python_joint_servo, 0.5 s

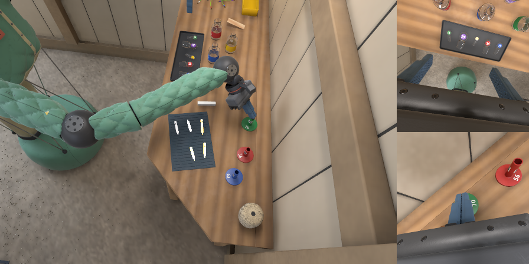R joints 85 19 -79 57 -142 78 -110, 1150 -189 74, 61 -36 -71, -51 -86 0, 0. L joints 91 33 -64 84 87 -116 51, 868 179 255, 0 0 -100, 0 -100 0, 110. Torso joints 534. Camera 963 -695 880, -1 45 -89, 99 11 5
right.servo_j([1.479, 0.335, -1.371, 0.999, -2.472, 1.361, -1.918])
right.gripper.move(0.000)
left.servo_j([1.586, 0.570, -1.125, 1.472, 1.527, -2.018, 0.895])
left.gripper.move(0.110)
torso.move(0.534)

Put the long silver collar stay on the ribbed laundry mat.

right.servo_j([1.494, 0.338, -1.368, 1.006, -2.463, 1.376, -1.925])
